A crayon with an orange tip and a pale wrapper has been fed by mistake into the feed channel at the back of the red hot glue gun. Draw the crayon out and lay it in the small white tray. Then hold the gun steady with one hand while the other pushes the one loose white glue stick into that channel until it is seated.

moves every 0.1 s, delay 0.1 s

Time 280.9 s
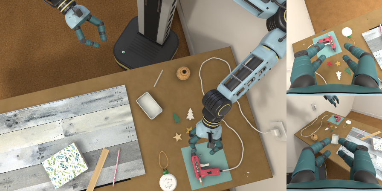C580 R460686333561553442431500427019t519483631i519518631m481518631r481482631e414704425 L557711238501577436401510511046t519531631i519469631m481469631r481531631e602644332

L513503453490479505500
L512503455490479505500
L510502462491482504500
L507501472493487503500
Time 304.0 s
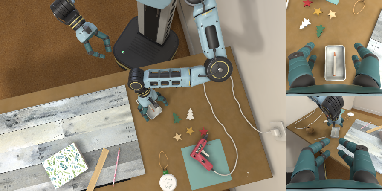C580 R460715334562553442431500427020t519482631i519518631m481518631r481482631e415733425 L513755280535583456421501439094t519555632i519445631m481444632r481556632e568696311

L505502524509515501500t500489498i500511496m500511498r500490499
L505502526510517501500t500489492i500512490m500511493r500490495
L506503527510518501500t500485485i500517483m500514486r500488488
L506503527511518501500t500485483i500515484m500516483r500483482
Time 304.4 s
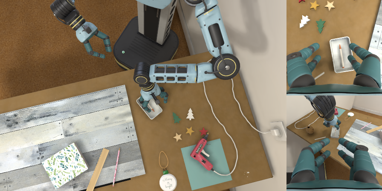C580 R460715334562553442431500427020t519482631i519518631m481518631r481482631e415733425 L514756288526587459411505455066t519541627i519459626m481457628r481544629e574694313

L505503528511518501500t500488487i500512488m500513486r500486485
L505503527511518501500t500491492i500509492m500510490r500489489
L505503527511518501500t500492496i500508496m500508494r500492493
L505503527511518501500t500491497i500509497m500508496r500492495
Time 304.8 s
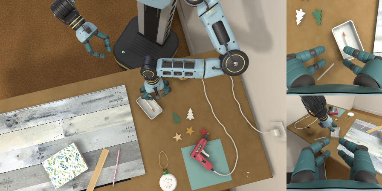C580 R460715334562553442431500427020t519482631i519518631m481518631r481482631e415733425 L516758297517592466403508476035t519525611i519474611m481473612r481527613e581691316

L505503527511518501500t500493499i500508499m500509498r500492497
L505503527511518501500t500498499i500503498m500500499r500500499
L505503527511518501500t500495498i500507497m500503497r500497497
L505503527511518501500t500499500i500501500m500501500r500499500
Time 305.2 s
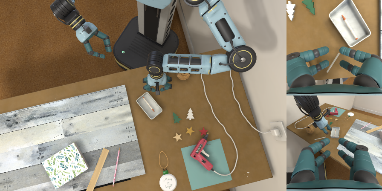C580 R460715334562553442431500427020t519482631i519518631m481518631r481482631e415733425 L517759306509596475400509499020t519518609i519482609m481480609r481521609e586688319

L505503527511518501500t500497499i500504498m500506498r500494498
L505503528511518501500t500497498i500506497m500509497r500491497
L505503527511518501500t500501501i500499501m500501501r500498501
L505503527511518501500
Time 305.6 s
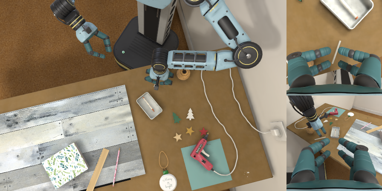C580 R460715334562553442431500427020t519482631i519518631m481518631r481482631e415733425 L519760316503599486403506521011t519514607i519487606m481486607r481515607e590686322

L505505525510517501500
L504507523509515501500
L503511518507511501500
L502515511504507500500
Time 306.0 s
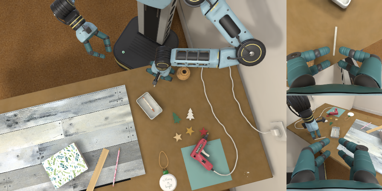C580 R460715334562553442431500427020t519482631i519518631m481518631r481482631e415733425 L520762324500600497409502541017t519517609i519484609m481483609r481517609e593685324

L501516506502503500500
L500513503
L500508502
L500503501500500500500
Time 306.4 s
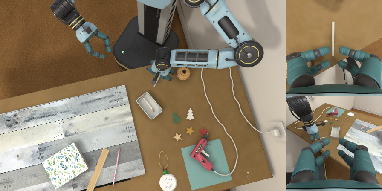C580 R460715334561553442431500427020t519482631i519518631m481518631r481482631e415733425 L521767326500600500410500545017t519517609i519483609m481483609r481517609e593686324

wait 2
L500500501
hold
L501504501
L502510500500501500500
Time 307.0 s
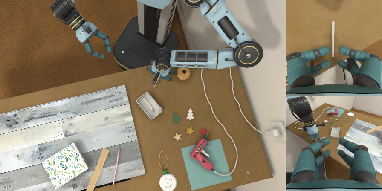C580 R460715334562553442431500427020t519482631i519518631m481518631r481482631e415733425 L521768326500600500410500545017t519517609i519483609m481483609r481517609e592687324

L502516500
L502519500
L501517501
L501514501
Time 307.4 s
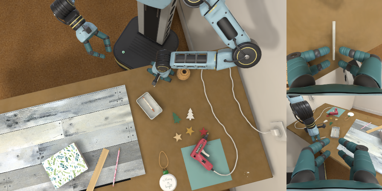C580 R460715334561553442431500427020t519482631i519518631m481518631r481482631e415733425 L521773326500600500411500545017t519517609i519483609m481483609r481517609e592688323

L500509501
hold
hold
Lt500498500i500502500m500502500r500498500
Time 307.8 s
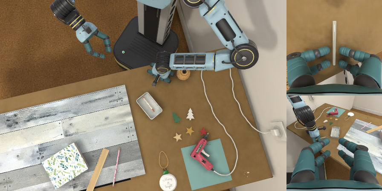C580 R460715334561553442431500427020t519482631i519518631m481518631r481482631e415733425 L522777326500600500411500545017t519517609i519483609m481483609r481517609e591690323

Lt500495500i500505500m500505500r500495500
Lt500495500
Lt500495500i500505500m500505500r500495500
Lt500495500i500505500m500505500r500495500
Lt500495500i500505500m500505500r500495500
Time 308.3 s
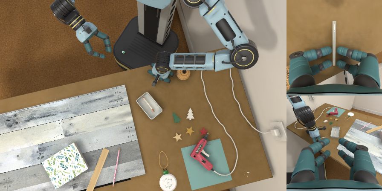C580 R460715334562553442431500427020t519482631i519518631m481518631r481482631e415733425 L522777326500600500411500545008t519512609i519488609m481488609r481512609e591690323

Lt500495500i500505500m500505500r500495500
Lt500497500i500503500m500505500r500495500
Lt500498498i500504497m500503497r500497497
Lt500498497m500503496
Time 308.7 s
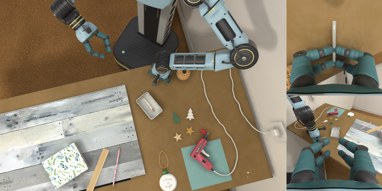C580 R460715334562553442431500427020t519482631i519518631m481518631r481482631e415733425 L521777326500600500411500545000t519507610i519492610m481492610r481508609e591690323

hold
Lm500502499r500498499
Lm500502499
Lt500498499i500504498m500503499r500497499
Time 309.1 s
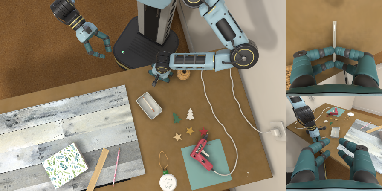C580 R460715334562553442431500427020t519482631i519518631m481518631r481482631e415733425 L522777326500600500411500545000t519507608i519493608m481493608r481507608e591690323

Lt500497499i500504497m500504498r500496498
Lt500497498i500505496r500496497
Lm500505497r500495497
R502500500 L500499501t500496497i500506495r500494496
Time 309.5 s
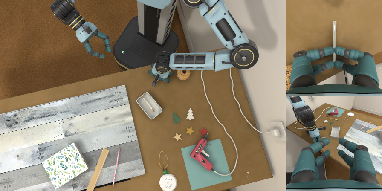C580 R460715334562553442431500427020t519482631i519518631m481518631r481482631e415733425 L521777326500600500411500545000t519507608i519493608m481493608r481507608e591690323

R504501498500499500500 L500498501i500507495m500506496
R508503495499497500500 L500494501t500495497r500493495
R512505493499496500500 L500489499t500495496i500508494m500507495r500493494
R516506490499495500500 L501481496
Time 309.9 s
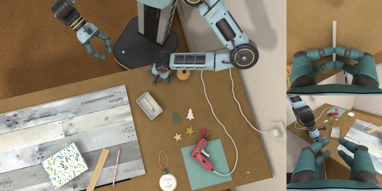C580 R461716333562553442432500427020t519482631i519518631m481518631r481482631e415733424 L521776326500600500411500545000t519507608i519493608m481493608r481507608e591690323

R518507489500495499500 L501475491t500494495i500509493m500508494r500492493
R518508489500494499500 L501469487500501500500
R518508489500494499500 L500467485500502500500i500510492m500509493r500490492
R518508489499494500500 L500470485500505501500
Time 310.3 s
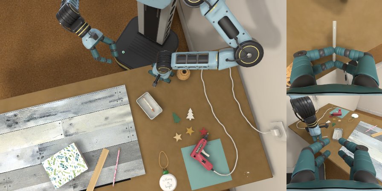C580 R467718329566553446437500422020t519482631i519518631m481518631r481482631e417733419 L522768323500600500411500546000t519507608i519493608m481493608r481507608e593686324

R518508488499494500500 L500476486499510501500t500493494i500511491m500510492r500489491
R518507488499495500500 L501482487499515502500
R518507488500495499500 L501487488499520502500t500492493i500512489m500512490r500488490
R518507489500495500500 L501490489499522502500
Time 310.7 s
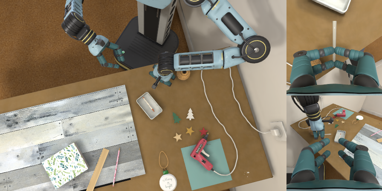C580 R474721324570552451443500418020t519482631i519518631m481518631r481482631e420733414 L522759318499600499416499554000t519507608i519493608m481493608r481507608e595682325

R518508489500494500500 L501491489499523502500t500491493i500513488r500487489
R518508489499494500500 L500491489498522503500i500514488m500513489
R518507489499494499500 L500491489498522503500
R518507489499494499500 L500491490498522503500
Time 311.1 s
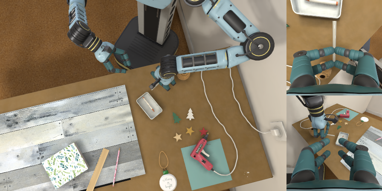C580 R480724320573552456449500414020t519482631i519518631m481518631r481482631e423732409 L522756314496600499433498575000t519507608i519493608m481493608r481507608e597679326

R517507488500495500500 L501490490499523503500
R518508488500495500500 L501490490499523503500
R518508489500495500500 L501491489499523503500
R518507489499494499500 L500491489499522503500
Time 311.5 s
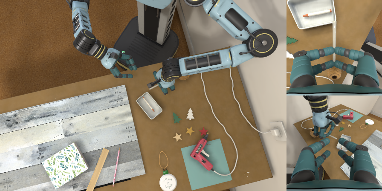C580 R487727316576552461455500411020t519482631i519518631m481518631r481482631e426731404 L523753310492600499456497590000t519507608i519493608m481493608r481507608e598677328

R518507489499494499500 L500491489498522503500
R517508488499495500500 L500491489498522503500
R518508488499495500500 L501491490498523503500
R518508489500495500500 L501491490499523503500
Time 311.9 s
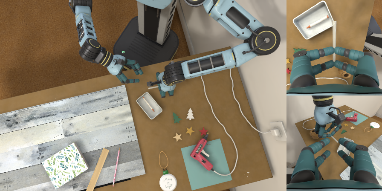C580 R493730311579551467461500408020t519482631i519518631m481518631r481482631e429729399 L523750305488599500482497598000t519507608i519493608m481493608r481507608e599676329

R518507489500494500500 L501491489499523503500
R518507489499494500500 L500491489499522503500
R517507489499495500500 L500491490499521503500
R514506491499496499500 L500492492499518502500
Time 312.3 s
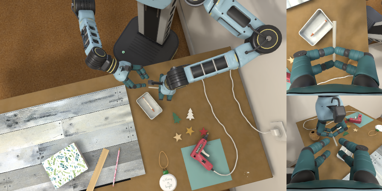C580 R500733307582551472468500405020t519482631i519518631m481518631r481482631e434726393 L523747301485599503509498600000t519507608i519493608m481493608r481507608e600675329

R510504494 L500494494499513501500
R506502497500498500500 L500496497499508501500
hold
L500499501
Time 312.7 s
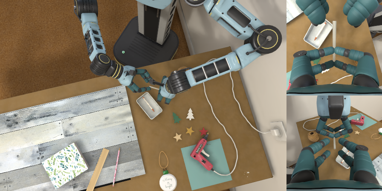C580 R504735304583550475472500404020t519482631i519518631m481518631r481482631e437724390 L523745299483598505527500596000t519507608i519493608m481493608r481507608e599675329

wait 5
L500500501
hold
hold
hold
R503499500t500501499i500498499m500498499r500502499
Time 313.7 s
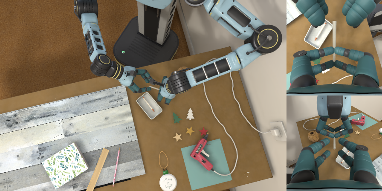C580 R504735304583550476472500404020t519482631i519518631m481518631r481482631e437724389 L523746299483598505528500596000t519507608i519493608m481493608r481507608e600675329

R506500499t500505498i500492497m500492497r500508497
R511501498t500503500i500497500m500497500r500503500
R513502498t500504499i500494498m500494498r500506498
R513501498499499500500t500508497i500488495m500488495r500512495
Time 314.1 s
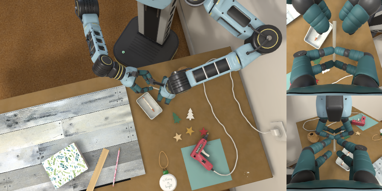C580 R507735303583550476472500404012t519485630i519514630m481514630r481486630e438723388 L523746299483598505528500596000t519507608i519493608m481493608r481507608e600675329

R511500498t500501500i500498500m500498500r500502500
Rt500497502i500505502m500504502r500495502e501496495
R503500500500500500500m500507503r500493503
hold
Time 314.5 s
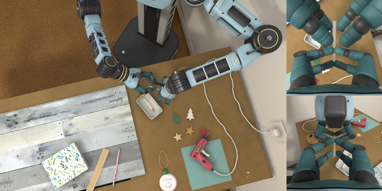C580 R510736302583550477473500404009t519486630i519511630m481512630r481488630e440722387 L523746299483598505528500596000t519507608i519493608m481493608r481507608e600675329

Rt500504500i500497501m500497501r500503501
Rt500505500i500496500m500495500
Rt500505500i500496500m500494500r500505500
Rt500505500i500495500m500494500r500506500
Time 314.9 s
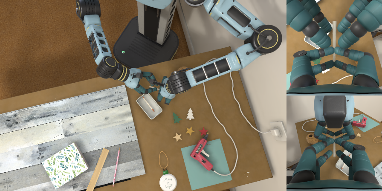C580 R510736302583550477473500404006t519489631i519511631m481512631r481488631e440722387 L523745299483598505528500596000t519507608i519493608m481493608r481507608e600675329

Rt500505500m500494500r500506500
Rt500505500i500496500m500499499r500501499
Rt500502500m500497499r500503499
Rt500505497i500492496m500488495r500511495
Rt500512493i500481490m500477489r500522489
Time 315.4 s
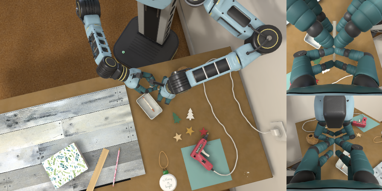C580 R510736302583550477473500404000t519494631i519508631m481510632r481490632e440722387 L523746299483598505528500596000t519507608i519493608m481493608r481507608e600675329

Rt500513492i500479488m500475487r500524487
Rt500506497i500489495m500485493r500515493
Rt500499500i500498499m500494498r500506498
Ri500499499 Lt500492493i500511490m500510492r500489491
Lt500496502i500508499m500507501r500493499
Rm500493497r500507497 Lt500515518i500489518m500487519r500512518
Lt500540524i500459525m500458525r500542525
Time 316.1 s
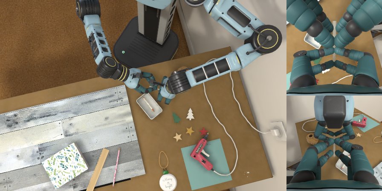C580 R510736302583550477473500404000t519494630i519507630m481509632r481490632e440722387 L523746299483598505528500596000t519507609i519493609m481493609r481507609e600675329

Lt500554518i500442519m500442518r500558519
Ri500497499 Lt500542505i500451507r500548507
hold
Lt500510498i500488498m500488498r500512498
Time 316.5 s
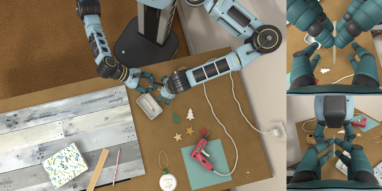C580 R510736302583550477473500404000t519494630i519507630m481509632r481490632e440722387 L523745299483598505528500596094t519556633i519446634m481446633r481554634e600675329

Li500495499r500505499
Rt500502499 L500499501t500496500i500505499m500505499r500495499
L505497500t500488500i500511500m500512500r500489500
L513495497i500511500r500489500
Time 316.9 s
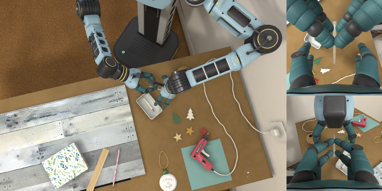C580 R510736302583550477473500404000t519494630i519507630m481509632r481490632e440722387 L523745299483598505528500596112t519565631i519436632m481435632r481564632e600675329

L525492492500499500500t500489499i500511499m500510499r500489499
Ri500496499 L534491487500497500500t500489499i500510499m500510499r500490499
L536493481500492500500t500488500i500511500m500511500r500490500
L533498476500487499500t500487500i500512500m500512500r500488500
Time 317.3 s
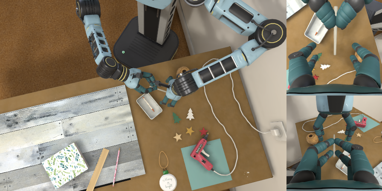C580 R510736302583550477473500404000t519494630i519507630m481509632r481490632e440722387 L530744296483598505526500596083t519549631i519450631m481449631r481550631e603672333

L528503471500482499500t500487500i500512500m500512500r500488500
L525507469499479499500t500490500i500512500m500512500r500489500
L524509469499478500500t500495500i500505500m500505500r500495500
L524509469499478500500t500497500i500505500m500505500r500495500
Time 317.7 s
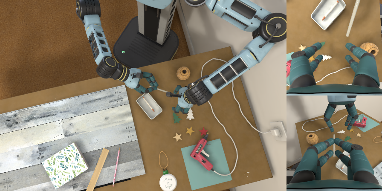C580 R510736302583550477473500404000t519494630i519507631m481509632r481490632e440722387 L541744286482598502508499600055t519534631i519463631m481463631r481538631e605670336

L523509469499477500500t500499500i500502500m500502500r500498500
L523509468499477499500t500495499i500508499m500508499r500493499
L522509468499477499500t500499500i500503500m500503500r500497500
L523509468499478499500t500496500i500506499m500506499r500494499
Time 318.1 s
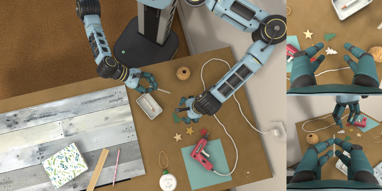C580 R510736302583550477473500404000t519494630i519507631m481509632r481490632e440722387 L549748275482598497481500598047t519531631i519468631m481467631r481533631e604671335

L523509469499478500500t500502500i500499500m500499500r500500501
L523509469499477500500t500502500r500501500
L522509468499477500500
L522509468499477499500r500501500
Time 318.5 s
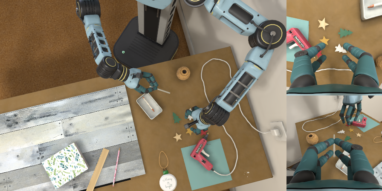C580 R510736302583550477473500404000t519494630i519507631m481509632r481490632e440722387 L557751264484598493456499590043t519530631i519470631m481470631r481530631e602673332

Ri500497498 L522509468499477499500
L522509468499477499500e487511485
L521508469499478499500e485509485
R500499502i500497499 L520507471499480499500
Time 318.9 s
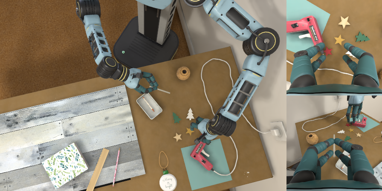C580 R510736302583550477473500404000t519494630i519507630m481509632r481490632e440722387 L565755252487599489433499574045t519531631i519469631m481469631r481531631e598677327

L516506477499484499500
L511504484499488500500
L505502492
hold
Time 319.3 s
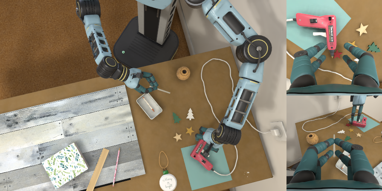C580 R510736302583550477473500404000t519494630i519507630m481509632r481490632e440722387 L572757243489599487419499559046t519531631i519469631m481469631r481531631e593680323

hold
hold
L500502501
L500507501
L500513500500499499500
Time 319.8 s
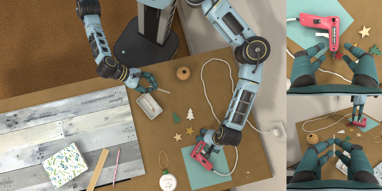C580 R510736302583550477473500404000t519494630i519507630m481509632r481490632e440722387 L572758242490598486418500557046t519531631i519469631m481469631r481531631e593680322

L500517500
L500519500
L499520501
L500517501
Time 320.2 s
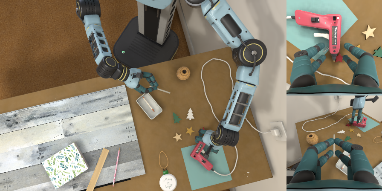C580 R510736302583550477473500404000t519494630i519507630m481509632r481490632e440722387 L572763242491599486417500556046t519531631i519469631m481469631r481531631e591683321

L499513501
L500507501
hold
hold
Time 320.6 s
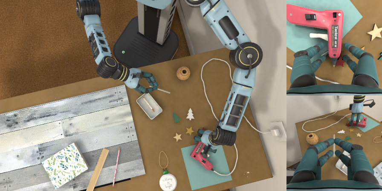C580 R510736302583550477473500404000t519494630i519507630m481509632r481490632e440722387 L572769242491599486417500556046t519531631i519469631m481469631r481531631e589685320

L500499501t500496500i500505500m500505500r500495500
hold
Lt500496500r500495500
Lt500496500i500505500m500505500r500495500
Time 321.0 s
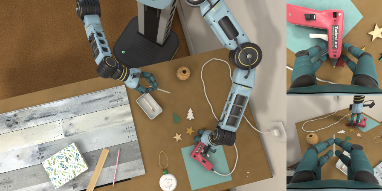C580 R510736302583550477473500404000t519494630i519507630m481509632r481490632e440722387 L572769242491599486417500556039t519528631i519473631m481473631r481528631e589685320

Lt500496500i500505500m500505500r500495500
Lt500496500m500505500r500495500
Lt500501500i500504500m500505500r500495500
Li500504500m500505500r500495500
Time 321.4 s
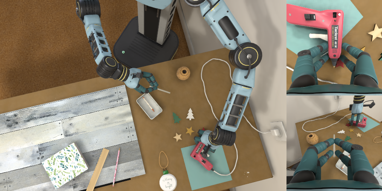C580 R510736302583550477473500404000t519494630i519507630m481509632r481490632e440722387 L572769242491599486417500556031t519524631i519477631m481478631r481522631e589685320

Li500500501m500505500r500495500
Li500499500m500504500r500495500
Lm500504500r500499500
Lt500497499i500506498m500505498r500494498
Lt500489497i500519494m500516494r500483493
Lt500482494i500529488m500526487r500472486
Lt500485496i500524490m500522490r500476489
Lt500485495i500524489m500522489r500475488
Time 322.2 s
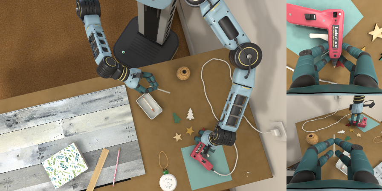C580 R510736302583550477473500404000t519494630i519507630m481509632r481490632e440722387 L572769242491599486417500556027t519524630i519481631m481485630r481517631e589685320

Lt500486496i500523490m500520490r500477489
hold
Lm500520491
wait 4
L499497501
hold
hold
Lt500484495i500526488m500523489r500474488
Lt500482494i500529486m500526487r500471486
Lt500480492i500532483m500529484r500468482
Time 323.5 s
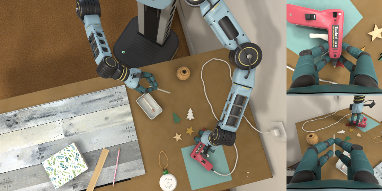C580 R510736302583550477473500404000t519494630i519507630m481509632r481490632e440722387 L572769241491599486417500556027t519523630i519481631m481485630r481517631e589685320

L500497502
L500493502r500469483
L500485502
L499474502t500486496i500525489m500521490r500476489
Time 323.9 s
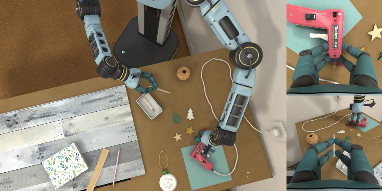C580 R510736302583550477473500404000t519494630i519507630m481509632r481490632e440722387 L572768242491599486417500556026t519523630i519481631m481485630r481517630e589685320

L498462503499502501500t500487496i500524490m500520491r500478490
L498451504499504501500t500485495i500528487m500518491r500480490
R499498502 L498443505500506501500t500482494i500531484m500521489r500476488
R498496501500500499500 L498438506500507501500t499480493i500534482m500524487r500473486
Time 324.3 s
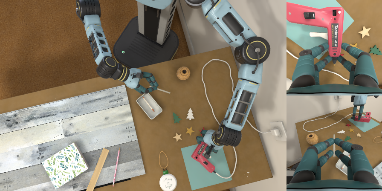C580 R510736302583550477473500404000t519494630i519507630m481509632r481490632e440722387 L572755242490598485419500558026t519523630i519480631m481488629r481514630e593680322

R496492500499500498500 L497436506500507501500
R493486499499500497500 L497436506500508502500
R491481499499501497500 L496436506499508502500
R489478498499501496500 L496437507499509502500
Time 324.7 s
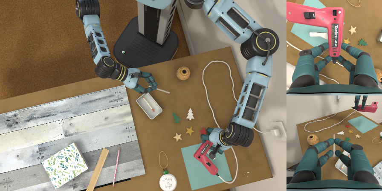C580 R509733302585548476473500404000t519494630i519507630m481509632r481490632e439722387 L571734244487598486424499565026t518523630i519480631m481488629r481514630e597675326

R488477498498500495500 L495440509499510501500
R488475498498500495500 L493444513500514502500
R489475498498500495500 L490449517499517502500
R489475498499500495500 L487453521499520503500
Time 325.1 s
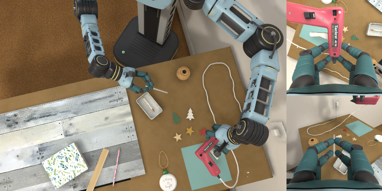C580 R505725301587543475473500404000t519494630i519507630m481509632r481490632e437721386 L569714247484598487433499575026t518523630i519480631m481488629r481514630e598672327

R489476498499500495500 L486460523499521503500
R488476498498500495500 L485470525499522503500
R488476498498500495500 L484483527499523503500i500534480r500474486
R488476498498500495500 L483497529499523504500
